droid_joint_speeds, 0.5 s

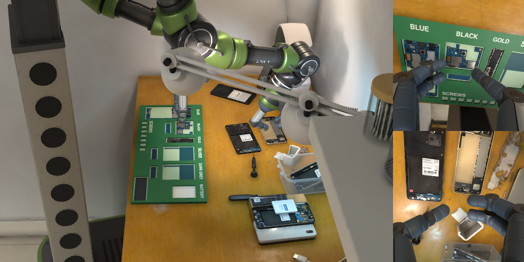R joints -8 15 58 8 -107 -4, 478 -125 69, 8 19 -98, 98 14 11, 24, tips 0 -21 130, 12 20 131, -12 20 131. L joints -30 -20 92 43 -66 93, 257 36 57, -2 -1 -100, -20 -98 1, 39, tips 0 29 145, 12 -27 147, -12 -28 147. Torso joints 792. Base. Camera -116 -1398 1054, 23 78 -58, 96 -28 0

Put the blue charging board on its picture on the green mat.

[-0.16, -0.01, -0.14, -0.16, -0.09, 0.12, 0.90, 0.000, 0.003, -0.004, 0.000, 0.001, -0.003, 0.000, 0.000, -0.002, 0.58, -0.22, 0.33, -0.12, 0.15, 0.60, 0.69, 0.000, 0.000, 0.000, 0.000, 0.000, 0.000, 0.000, 0.000, 0.000, 0.000, 0.000, 0.000, 0.000]
